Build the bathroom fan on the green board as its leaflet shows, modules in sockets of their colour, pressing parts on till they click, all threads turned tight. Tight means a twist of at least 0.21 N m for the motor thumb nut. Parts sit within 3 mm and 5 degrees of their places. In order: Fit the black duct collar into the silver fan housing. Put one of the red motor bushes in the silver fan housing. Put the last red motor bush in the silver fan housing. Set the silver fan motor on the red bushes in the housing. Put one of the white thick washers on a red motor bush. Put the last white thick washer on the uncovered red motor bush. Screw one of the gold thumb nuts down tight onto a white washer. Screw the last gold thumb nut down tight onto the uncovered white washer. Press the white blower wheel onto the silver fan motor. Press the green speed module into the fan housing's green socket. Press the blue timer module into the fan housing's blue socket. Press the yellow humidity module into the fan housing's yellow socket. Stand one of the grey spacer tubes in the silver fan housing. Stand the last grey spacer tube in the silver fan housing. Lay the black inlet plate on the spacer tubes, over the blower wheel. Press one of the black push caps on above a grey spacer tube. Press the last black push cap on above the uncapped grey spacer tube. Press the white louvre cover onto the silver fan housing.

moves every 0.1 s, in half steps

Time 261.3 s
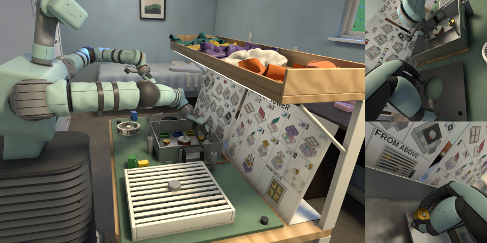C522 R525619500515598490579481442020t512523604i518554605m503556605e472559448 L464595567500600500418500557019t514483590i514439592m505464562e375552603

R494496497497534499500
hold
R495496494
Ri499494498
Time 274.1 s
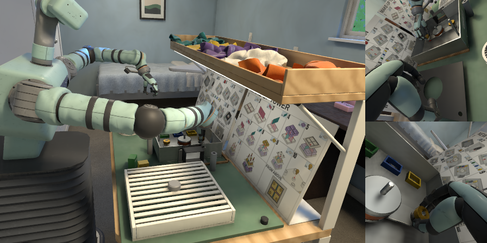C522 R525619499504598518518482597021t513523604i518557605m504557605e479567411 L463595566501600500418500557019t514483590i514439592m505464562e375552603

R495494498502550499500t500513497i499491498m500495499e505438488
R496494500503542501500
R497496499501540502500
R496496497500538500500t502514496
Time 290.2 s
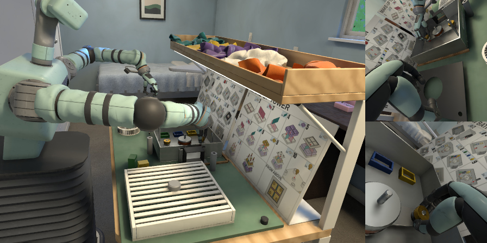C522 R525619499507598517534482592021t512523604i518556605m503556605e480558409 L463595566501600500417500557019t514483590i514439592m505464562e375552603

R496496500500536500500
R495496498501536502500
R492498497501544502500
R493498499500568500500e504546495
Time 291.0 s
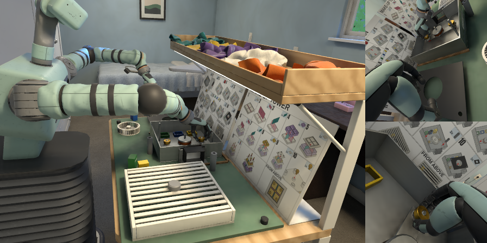C522 R525619499518598504597482518021t512522604i518556606m504556605e479554424 L463595566501600500417500556019t514483590i514439592m505464562e375552603

R498496501499608498500
R500496500497606499500
R500496500497600499500
R496496497498566501500
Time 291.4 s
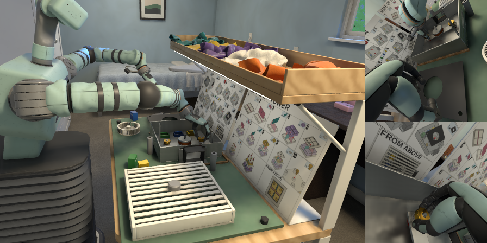C522 R526619500516598490581481445020t512522604i518553605m504556604e471560450 L464595567500600500418500557019t514483590i514439592m505464562e375552603

R493496495498526501500t503513497i500494498
hold
hold
R495496494500496500500t502510497i499494498m500496499
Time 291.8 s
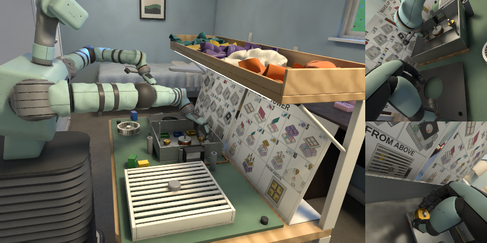C522 R526619500515598488574481436020t513523604i519554605m504557605e468562455 L464595566501600500418500557019t514483590i514439592m505464562e375551603

R495496494500484500500t500504499i499497499m500498500e513488482
R494496492498450501500t499499500i499500500m500501500
R495496491498416501500t499498500i500501500
R495496491501400502500t499498500i500501500m500502500
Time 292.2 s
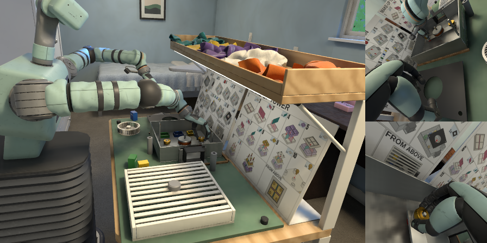C522 R526619500518598491589480458022t514522604i518556606m504557605e475556441 L463595567501600500418500557019t514483590i514439592m505464562e375552603

R495498491501396502500t498498500i501502500m500503500e532488384
R496498493501396502500t499497500i500504500m500505500e521492392
R497498495499396503500t499496500i500506499m500503500e511496404
R497500495499396503500t500497500i499505499
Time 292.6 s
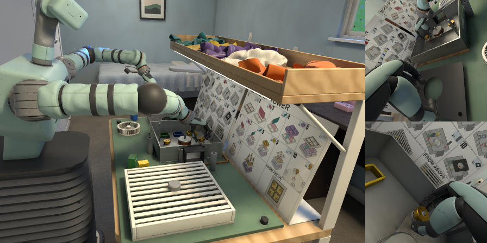C522 R525619499517598507589481542031t513518604i518560606m504562605e480554418 L463595566501600500417500557019t514483590i514439592m505464562e375552603

R497498495502400504500i500502500e498470461
R499494494504424503500
R503492494504452500500i500499500
R505494497504464498500
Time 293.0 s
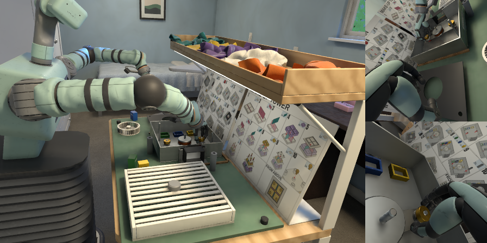C522 R525620499510598515552482583033t513516604i518563605m504562605e479546414 L463595566501600500417500556019t514483590i514439592m505464562e375551603

R502494499502466499500
R498498496501464502500
R500498496500452500500
R503496496500428500500
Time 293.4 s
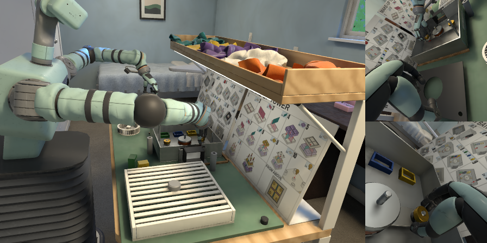C522 R525619499505598517525482595033t513516604i518562605m504562605e479561410 L464595566501600500417500557019t514483590i514439592m505464562e375551603

R500496496503422501500
R496498497504452500500
R496498500
hold
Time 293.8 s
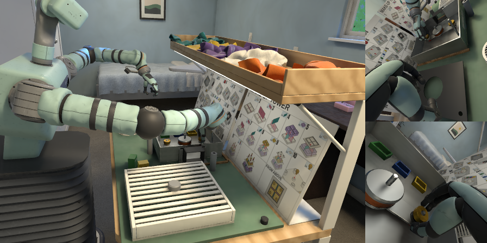C522 R525619499498598519489481598033t513516604i518562605m504562605e478571419 L464595567501600500418500557019t514483590i514439592m505464562e375551603

hold
hold
R498498496t500501500i500499500m500499500
R496498497500502500500t500507500i500493500m500493500
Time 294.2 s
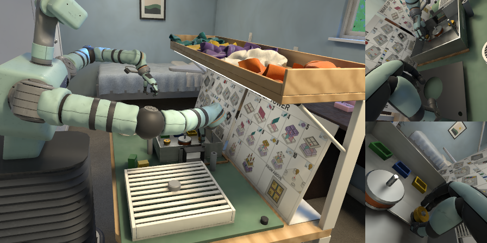C522 R525619499498598519490481598033t513516604i518562605m504562605e478571419 L464595566501600500418500557019t514483590i514439592m505464562e375551603

R496496497500508500500t500512500i500489500m500489500
R496496497500516500500t500504500i500498500m500499500
R498496496500540500500t501508498i500496499m500499499
R498498496500560500500t502514496i499493498m500497498
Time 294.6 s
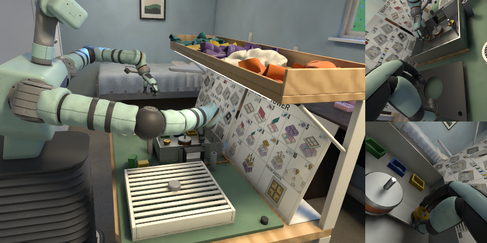C522 R525619499501598518506482598023t512522605i518558605m504558605e479569413 L463595567501600500418500557019t514483590i514439592m505464562e375551603

R495496498500556500500t502514496i499491497m500495498e507442474
R493496499502544499500i499490497
R496496500502538499500t504514496i499488497m500494499
R496494500500536500500
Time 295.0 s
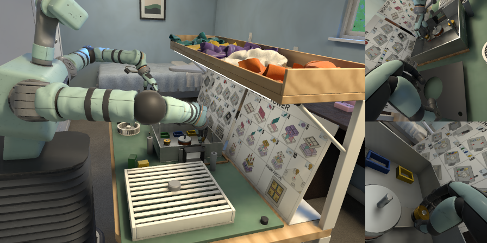C522 R525620499508598517540481589020t510524604i518556605m503556605e480554410 L464595566500600500417500557019t514483590i514439592m505464562e375552603

R495496498499536503500t505515496
R493498499499544503500t506514496i499490497m500496498e498494510
R493498499500568500500
R497496499501592497500
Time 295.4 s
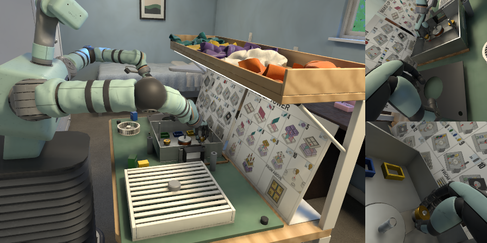C522 R525620499512598512570483569020t509524604i518557605m503557605e479550413 L464595567501600500418500557019t514483590i514439592m505464562e375551603

R498494501501604497500t508514496i499488496m501493498
R497494504501608497500
R497494504499610498500
R499494503499610498500t511515496i499489497m500495498e470518628
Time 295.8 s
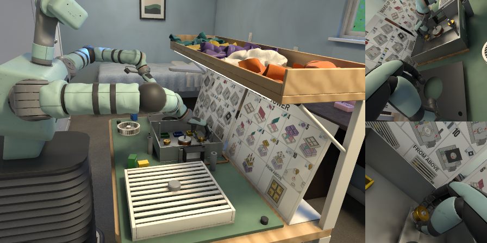C522 R525620499518598500598482499019t506524603i518556605m504555605e478555430 L464595567500600500417500557019t514483590i514439592m505464562e375551603

R499496503499606498500t514516496i499490497
R497494504497600499500
R495494503498568501500t508515496i499490497m500499500
R495496503498528501500m500498500
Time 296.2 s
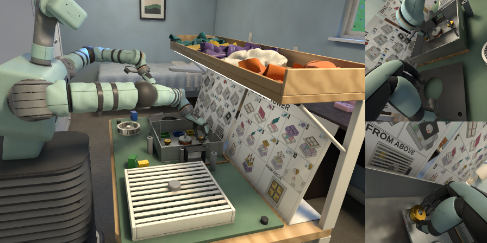C522 R525619499515598488576481438015t506525603i518554605m504551603e469561453 L463595566501600500418500557019t514483590i514439592m505464562e375552603

Rt507515496
Ri500489497
R498496496500500500500
hold
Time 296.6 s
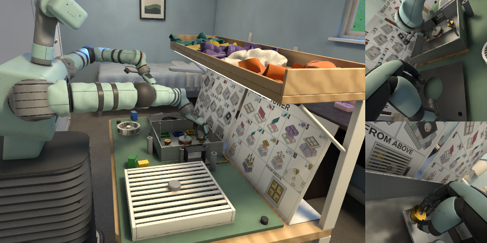C522 R525619499515598488574480436013t505526603i518554605m504550603e468561455 L463595566501600500418500557019t514483590i514439592m505464562e375552603

hold
hold
Rt509513497
R497498499501498502500t504506499i500495499
R497498499499496503500t500500499i500501500m500501500
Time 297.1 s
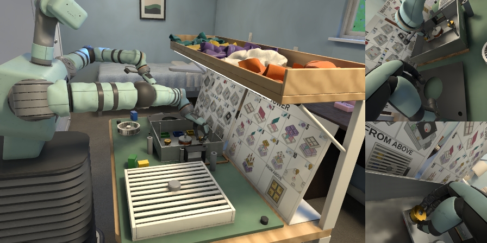C522 R525619499516598488575480437014t504525603i518555605m504550603e468561454 L463595566501600500417500557019t514483590i514439592m505464562e375552603

R496498497499492503500t500499500i500501500
R496498497501482502500t501499500i500502500m500502500
R495498496501450502500t501498500i500502500m500503500
R495498494499416503500t501497500i500503500m500504500
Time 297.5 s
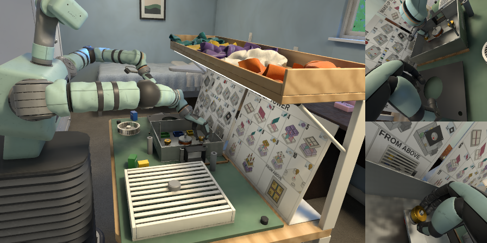C522 R526619500519598492589480460021t504523603i518558606m504553604e473558447 L464595567501600500418500557019t514483590i514439592m505464562e375552603

R495500491499402503500t505492501i500506500m500509501
R495500491499398503500t507493501i500505500m500509501e530488385
R496498493499396503500t506496501i500502500m500506501e519490393
R496498493499396503500e511496404
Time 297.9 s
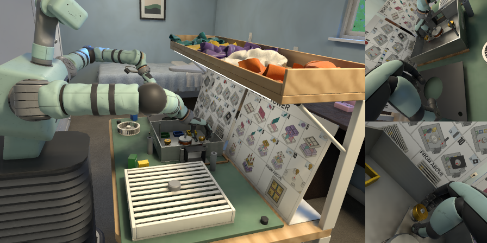C522 R525619499518598505592481533034t511516604i518563606m504562605e479554423 L464595566501600500417500557019t514483590i514439592m505464562e375552603

R498498492500396504500t502500500e503492424
R498500492500400504500e499470462
R499496494504424503500e496456497
R502492495504450500500
